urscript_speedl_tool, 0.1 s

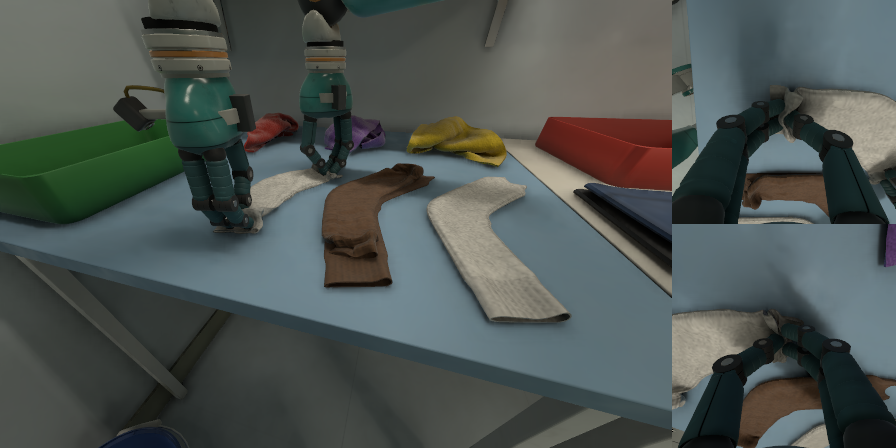R -15 156 408, 0 100 1, 84 -1 54, 0, tips 0 -9 146, 12 5 148, -12 5 148. L -124 155 240, 0 100 1, 4 -1 100, 0, tips 0 8 147, 12 -6 148, -12 -7 148. Base. Head -20 35. Camera 175, 0 58 81, 100 0 0

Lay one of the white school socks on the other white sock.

speedl(in_tool([0.000, 0.000, 0.000, 0.00, 0.00, 0.00]), a=5) # right
rq_move(255) # right
set_thumb([0.000, 0.000, 0.000]) # right
set_index([0.000, 0.000, 0.000]) # right
set_middle([0.000, 0.000, 0.000]) # right
speedl(in_tool([0.000, 0.000, 0.000, 0.00, 0.00, 0.00]), a=5) # left
rq_move(255) # left
set_thumb([0.000, 0.000, 0.000]) # left
set_index([0.000, 0.000, 0.000]) # left
set_middle([0.000, 0.000, 0.000]) # left
set_base([0.000, 0.000, 0.00])
set_head([0.00, 0.00])
